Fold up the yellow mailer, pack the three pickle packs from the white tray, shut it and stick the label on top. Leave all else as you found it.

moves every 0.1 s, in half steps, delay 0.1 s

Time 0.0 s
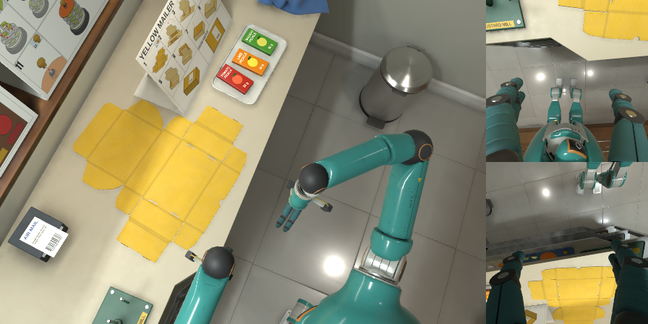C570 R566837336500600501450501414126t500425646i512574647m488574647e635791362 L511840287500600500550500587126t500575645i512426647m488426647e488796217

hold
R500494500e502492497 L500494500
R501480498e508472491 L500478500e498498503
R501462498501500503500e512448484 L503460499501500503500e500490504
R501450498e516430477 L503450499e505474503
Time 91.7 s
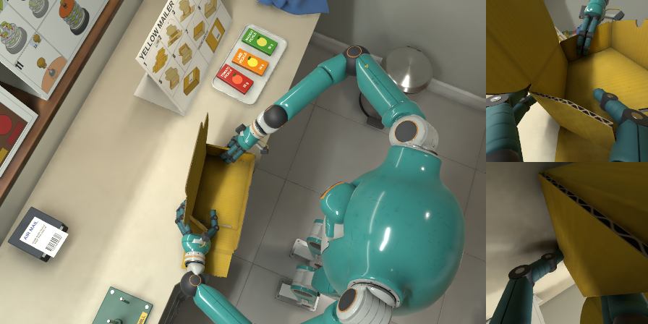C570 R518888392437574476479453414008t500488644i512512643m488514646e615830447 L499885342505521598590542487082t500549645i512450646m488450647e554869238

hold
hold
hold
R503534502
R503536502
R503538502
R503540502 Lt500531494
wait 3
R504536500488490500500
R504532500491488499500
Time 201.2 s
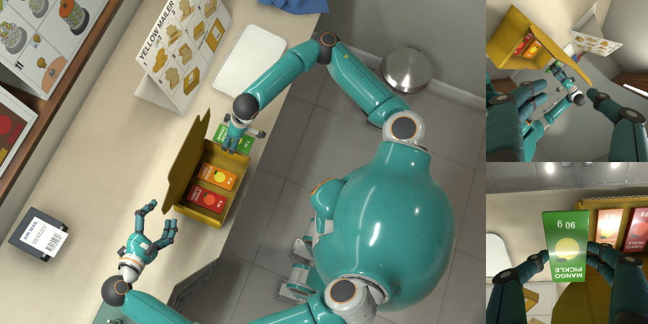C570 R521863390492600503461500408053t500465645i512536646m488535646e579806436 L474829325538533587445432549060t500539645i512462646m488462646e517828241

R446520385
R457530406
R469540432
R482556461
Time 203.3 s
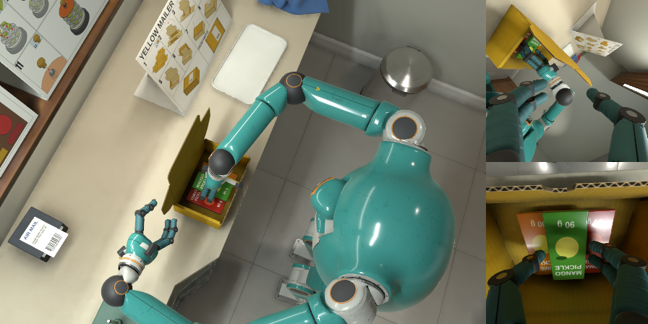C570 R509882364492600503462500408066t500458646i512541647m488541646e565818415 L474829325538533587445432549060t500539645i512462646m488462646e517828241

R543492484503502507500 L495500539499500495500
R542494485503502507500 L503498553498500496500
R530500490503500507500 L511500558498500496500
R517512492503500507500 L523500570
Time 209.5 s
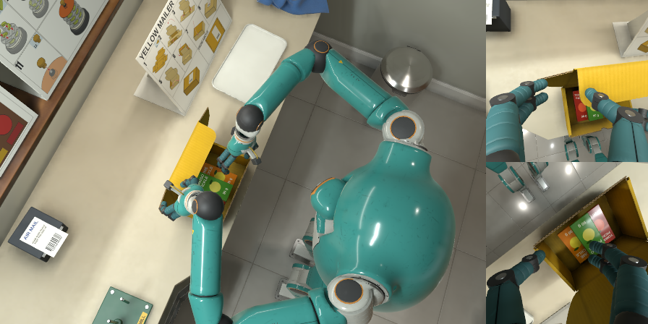C570 R528858380491597477409482462066t500458645i512541647m488541646e588812443 L483837340464586535556491582057t500537645i512463646m488463646e511813250

R513496559466564486500
R511494556466562486500t500503500i500498500m500498500e576504541 Lt500501501
R508494549468562487500t500501500i500499500m500499500
R503492542468562487500 Lt500501500
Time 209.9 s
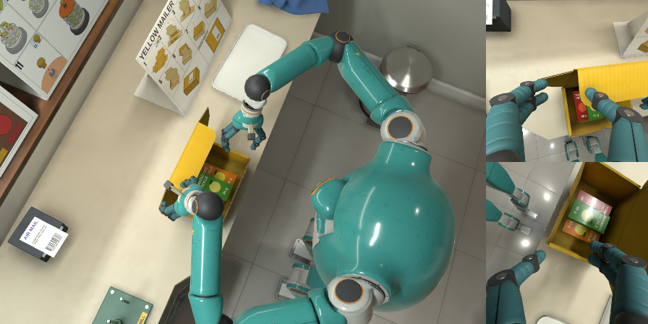C570 R530857390485591461401486506063t500459645i512540647m488540647e604814452 L483837340464586535556491582057t500537646i512463646m488463646e511813250

R496490533465562488500
R493488524470562489500i500499500 Lt500501500
R487484513478556489500 Lt500502500
R479476508484552488500m500499500
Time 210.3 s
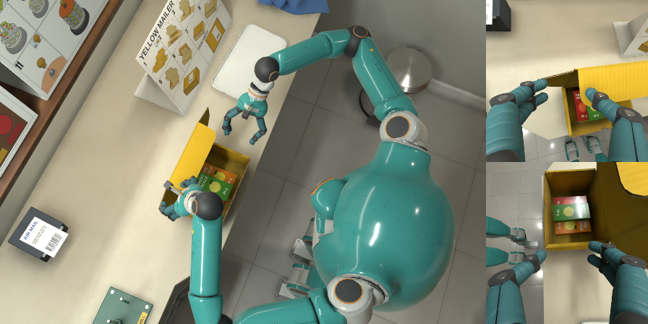C570 R529854396471582451414501551063t500459645i512540647m488540647e614814455 L483837340463586534556491582057t500537646i512463646m488463646e511813250

R472470504484552488500
R468466502486550489500 Lt500502500
R467462501486550489500 Lt500502500
R462460501487552487500t500502500i500498500m500498500e479474496
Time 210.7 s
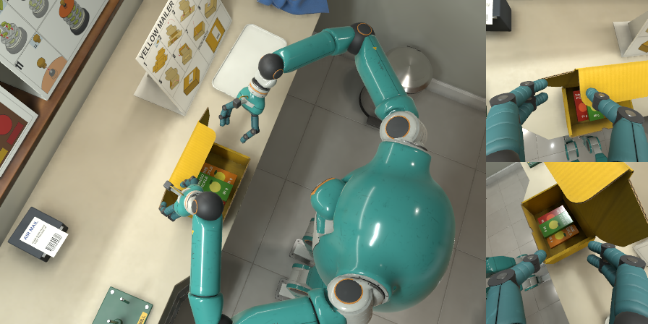C570 R523847397460580455440514579063t500459645i512540647m488539647e613811455 L483837340463587534556491583058t500538645i512463646m488463646e511813250

R461462499487552487500t500506500i500495500m500496500e474474493
R462466501486550489500t500502500i500498500m500498500e475478492
R464470502486550489500t500499500i500501500m500501500
R466476503487552487500t500498500i500501500m500501500
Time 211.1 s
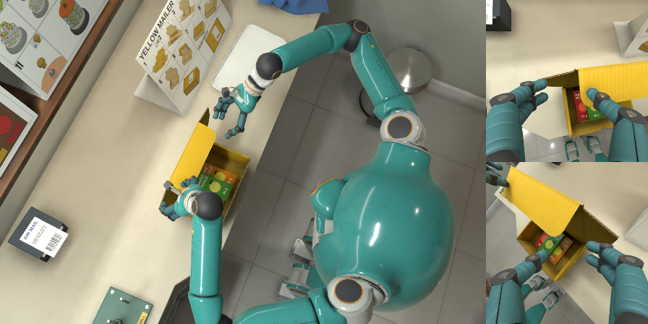C570 R514838398451579464475527593057t500463645i512537647m488537647e607805453 L483837340463587534556491583059t500539645i512463646m488463646e511813250

R468482502487552487500
R473488507496536491500t500498500i500502500m500502500 L495506501497508501500t500504501i500497500m500497500
R476496509514506497500 L491504504494522506500
R478502510528482500500t500495500i500505500m500505500 L485504505490532508500t500507500i500495500m500495500
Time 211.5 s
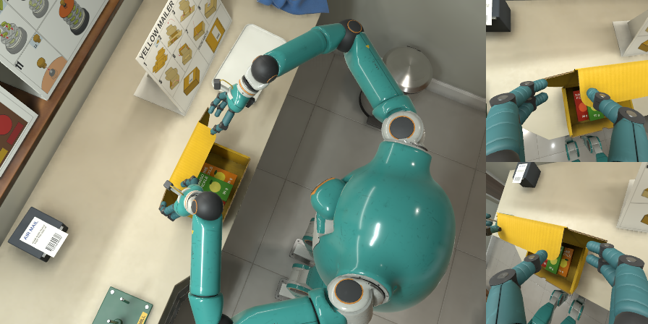C570 R508835399447581475506533594060t500460645i512538647m488538647e600803451 L482837340464586535560492580062t500540646i512461646m488461647e511813250

R478506510537470501500 L480504506489538510500t500506500e498488499
R480508509534466502500t500495500i500505500m500505500 L477504507492538509500t500507500i500496500m500496500
R485508505524468503500 L480504506500536504500t500506500i500497500m500497500
R491512504503476502500 L485510505510528492500
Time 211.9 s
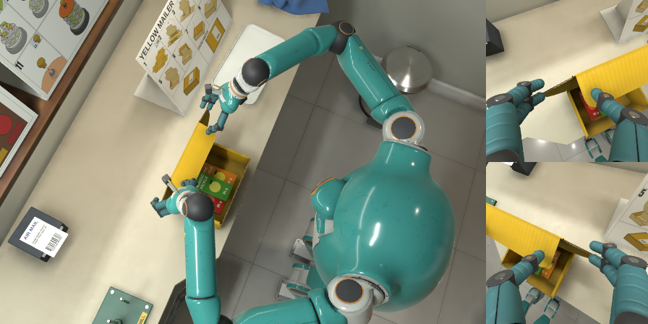C570 R504836401451586484485509598070t500455645i512543647m488543647e595801448 L479837342469586540580500561074t500548646i512457646m488457647e511812249

R495518504477486500500 L491516504523518474500t500501500
R494524506458492500500 L495522501532512463500
R495528504453494500500 L495528501536510461500t500498500
R496524502465496500500 L496524502528506470500t500498500
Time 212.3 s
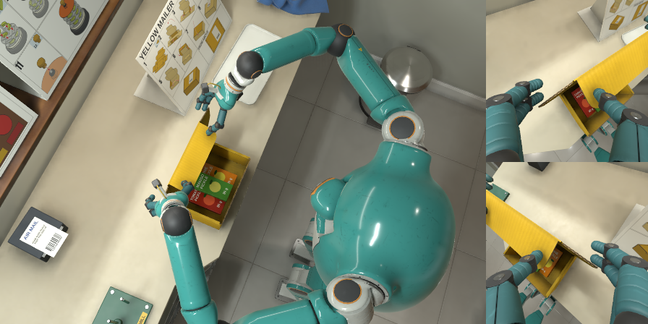C570 R503840401453580463474527593074t500453645i512544647m488544647e599809450 L478840342492581558585475547077t500550645i512456646m488456647e514820245

R497516501481498500500 L497512501514502485500t500497500
R498506499t500502501
Lt500497500
Lt500497500
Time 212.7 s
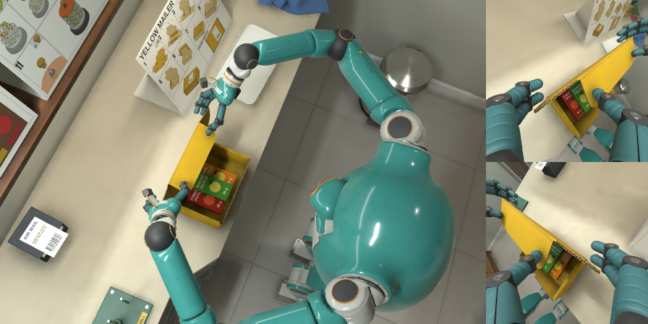C570 R502841401453575452472539588074t500453645i512544647m488544647e600813450 L478842343501575566582462542075t500548645i512456646m488456647e514823244

R501508498496506495500t500502500 L500506500502496492500t500497500
R504514498484512488500 L504510498504488479500t500497500
R509516496474516482500t500502500e506508501 L506514494507484469500t500497500
R510516495471518478500 L509514494506482466500
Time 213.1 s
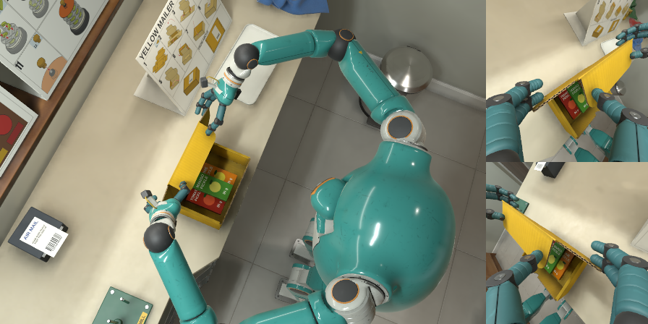C570 R503843401455573449479547586073t500454646i512544647m488545647e601814450 L478843343505573568576453545074t500546645i512456646m488456647e515825244

R513516494473518479500 L511512493506482466500
R514516492472518481500t500502500 L514512492506482466500t500497500
R515514490470520480500 L516512493505480465500
R516512489471522478500 L520510494505480465500
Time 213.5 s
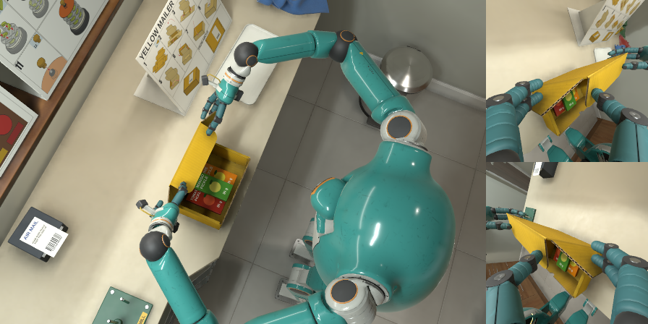C570 R506845399457567439497566575074t500453646i512544647m488546646e603817451 L481845341513567573555434551074t500546645i512456646m488454646e517829242

R519512488470522480500m500498500 L522508495508480467500
R519510488470520484500t500503500 L521510496513482468500m500501500
R517512487467516489500 L520510498516484470500m500502500
R514510485464514494500 L520510502522486471500
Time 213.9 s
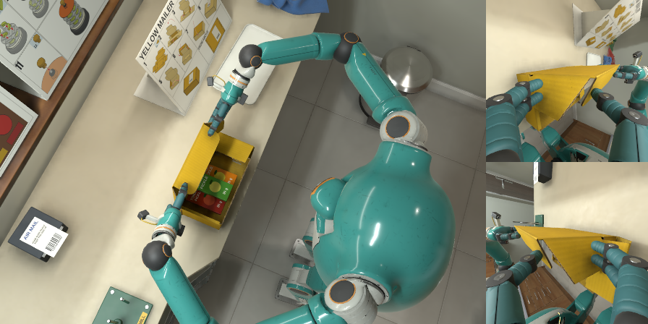C570 R510846397455556430516582555074t500454646i512544647m488545646e609822452 L486847340518556581527418551073t500546645i512456646m488455646e521834237

R508512484464510502500m500498501 L517510506528490477500
R505512484469504516500 L512510507534498490500
R501512487473500526500t500503500 L508510510537502501500t500498501
R497512486475498529500m500498500 L507512511539502505500m500501501
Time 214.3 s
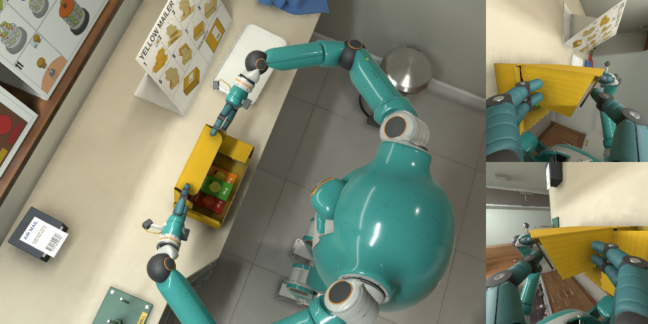C570 R511848394449537422511592537073t500454646i512544647m488545647e615834450 L488848341520537591518408534073t500545645i512456646m488455646e528846236

R495510490481500524500m500498500 L505510510531500503500
R497508493488500512500 L502506508517500503500t500498500m500501501
L501502505
hold
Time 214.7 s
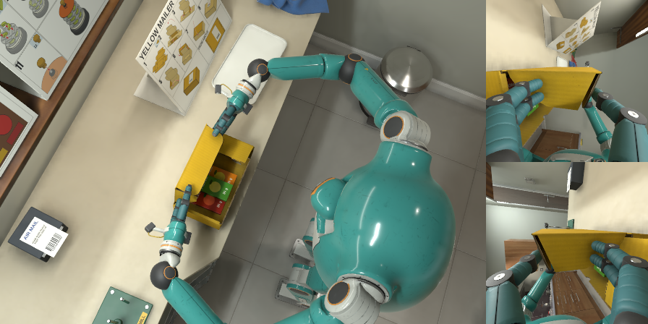C570 R510849393445521419498596527073t500454646i512545646m488544647e617842447 L489849342519522596520404518073t500545646i512455646m488456647e532852237

hold
R499504497486496508500 L501504503515506495500
R500506500473492514500 L498504499531508491500t500498499i500501501
R502508504466490517500i500499501m500500499 L498506496537510490500
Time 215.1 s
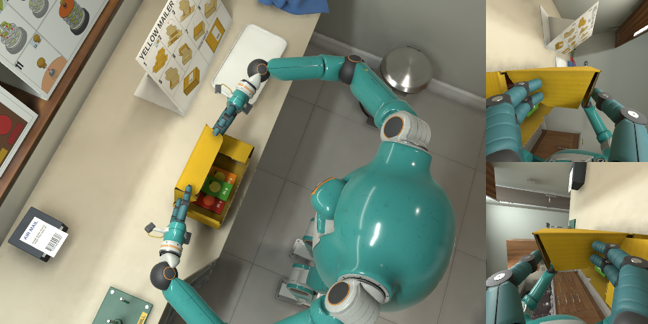C570 R510849394446515417495598521073t500454646i512545646m488543647e617847444 L489849342521515597518402511073t500545646i512455646m488456647e534856240

R504506505465490519500i500499501m500501500 L500504493537510490500t500499499m500499499
R508504510468490518500t500503500 L498504487534510490500
R514502516473492514500i500499501e492544460 L497502482530510493500
R525500532483494508500t500499500i500499501e505526480 L492498460519506495500t500501500i500501501
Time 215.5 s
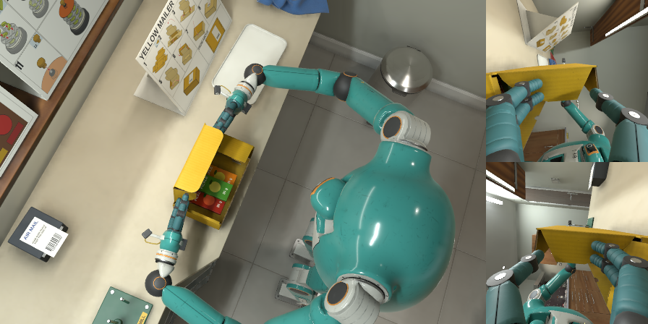C570 R512849397450490414482598499071t500457646i512545646m488544647e615858435 L488850338527490596511402486072t500544645i512455647m488456646e537863246

R535500550497496505500e518506501 L487498441505504503500i500502500m500501500
R540498554526496507500e523476528 L490498435485504524500i500501500
R538498546553494509500i500499500m500499500 L493498442470506545500
R537498539572492513500 L497498447459508559500
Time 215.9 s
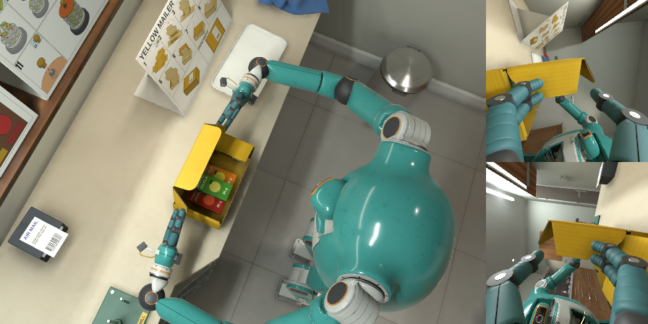C570 R521849408454500411476596513071t500456646i512544647m488544647e620853441 L486849325532500595526404491071t500545645i512456647m488456646e535857238

R535504531581492514500i500501500m500500499 L503502453454508568500t500499500e478430435
R534502521583492513500t500504500i500498500m500498500 L507502462452508571500t500495500i500503499m500503500
R529502510581490517500t500501500 L512504472456510572500t500499500i500501499m500502500
R522504499570478531500t500503500m500497500 L516506482474522571500i500501500
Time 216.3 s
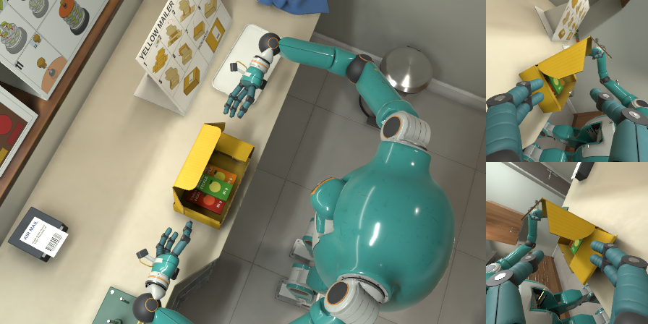C570 R527850413456542420466574558069t500457646i512543647m488543647e626838451 L486851317527542587566426516068t500542645i512458647m488457646e532843226

R517506492557462544500t500499500m500499500 L519506488491538569500
R517508487550454549500 L520508494500546570500
R518506485550450549500t500499500 L521506496501550571500t500500501
R517506484550450549500 L522506499502550569500
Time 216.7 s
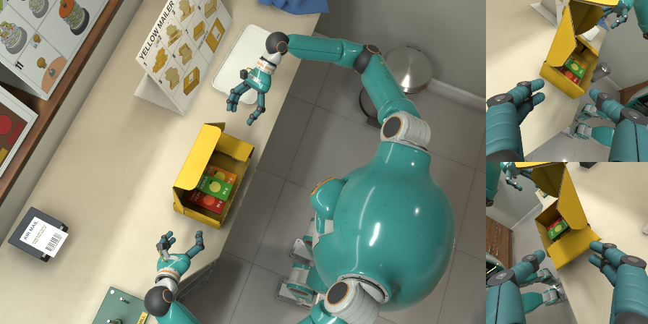C570 R532853411460562433426522564068t500457646i512542647m488542647e628835452 L491853314520562575597479492069t500544645i512458647m488458646e532841223

R514508485547452550500 L520508502501550568500
R510512487544454550500 L516512505497550566500t500496500i500503500m500503500
R505512491542460551500t500499500i500501499m500502500 L513510510494552564500t500497500m500504500
R502516492536466552500 L511510516486552562500t500496499i500504499m500504500
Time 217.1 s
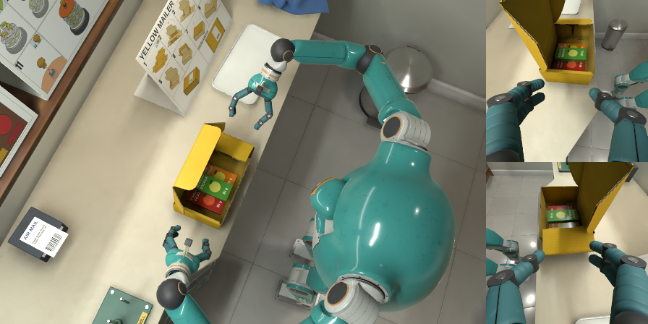C570 R534854408458568441410478539068t500457646i512542647m488542647e630837452 L494855315514571569589521460065t500542646i512459647m488459646e532841223

R501518494532468552500t500498500i500502500m500502500e536520494 L511512521480552560500t500489498i500509499m500509499
R501522494530470551500t500498500i500502500 L512514526478552559500t500499500i500501500m500501500
R501524494529470553500t500497500i500502500m500502500 L515514530478552559500t500493500i500506500m500506500
R500528493529470553500t500498500i500502500 L514516534478552559500t500499501i500503501m500503501
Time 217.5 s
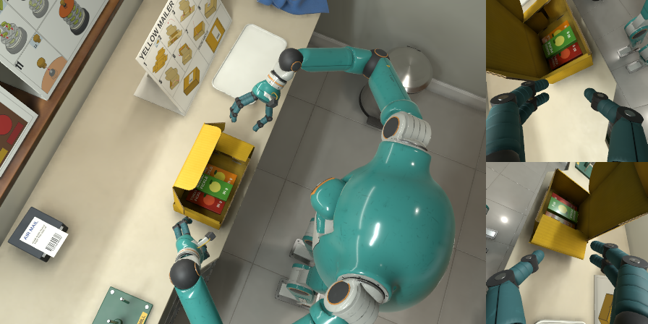C570 R534859407446564445421439508071t500455646i512544647m488544647e638843450 L496858319503584554551545427054t500536645i512464646m488465646e527837228

R499530495529472553500t500498500i500502500m500503500 L515516537476550558500t500495500i500503500m500503500
R499532495529472553500i500502500m500502500 L515518542477550556500t500488498i500509499m500509499
R500534493531470554500t500498500i500502500m500502500 L515520544478552559500t500495500i500505500m500505500
R498538492532470552500t500498500i500502500m500502500 L513522548478552559500i500504500m500504500
